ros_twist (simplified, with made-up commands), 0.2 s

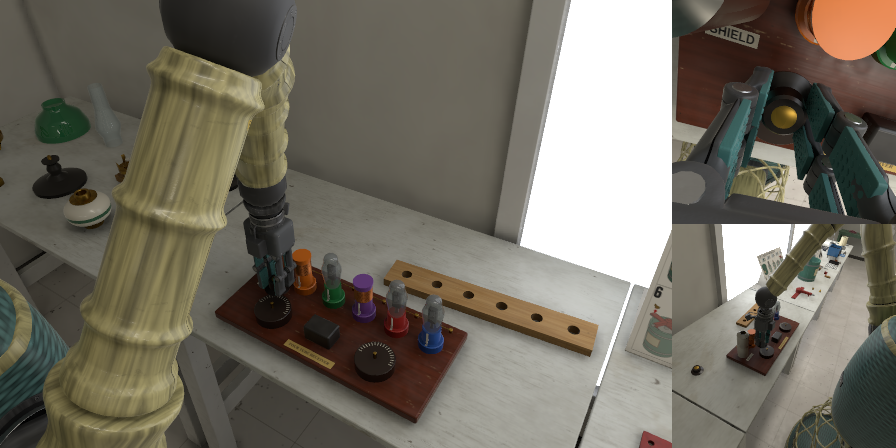R 577 -101 104, -1 1 -100, -8 -100 -1, 29. Camera -33 -620 852, 67 41 -62, 48 -87 -5

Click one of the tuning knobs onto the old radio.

twist: {linear: {x: 0.003, y: -0.010, z: -0.003}, angular: {x: 0.00, y: 0.00, z: 0.00}}
gripper: {position: 0.017}
